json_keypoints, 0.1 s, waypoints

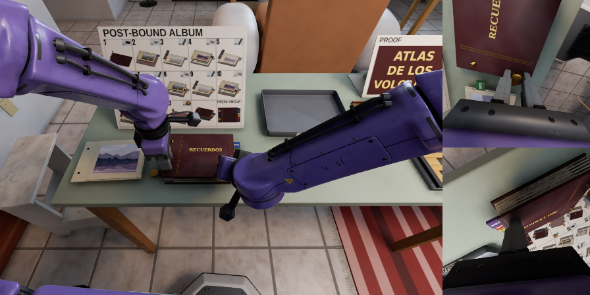R 423 9 62, 59 27 -76, -2 95 32, 0. L 421 171 74, 0 0 -100, -99 -15 0, 22. Base. Head 4 53. Camera 123 5 544, 60 4 -80, 7 -100 0
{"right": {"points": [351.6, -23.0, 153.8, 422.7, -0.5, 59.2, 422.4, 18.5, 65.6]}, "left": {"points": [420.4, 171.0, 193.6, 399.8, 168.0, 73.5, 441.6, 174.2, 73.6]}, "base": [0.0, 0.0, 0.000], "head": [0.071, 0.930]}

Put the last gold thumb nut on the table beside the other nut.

{"right": {"points": [353.8, -22.0, 152.4, 423.1, -0.7, 56.3, 423.1, 18.3, 62.6]}, "left": {"points": [421.0, 170.7, 196.8, 404.7, 168.3, 76.8, 437.2, 173.0, 76.8]}, "head": [0.072, 0.929]}
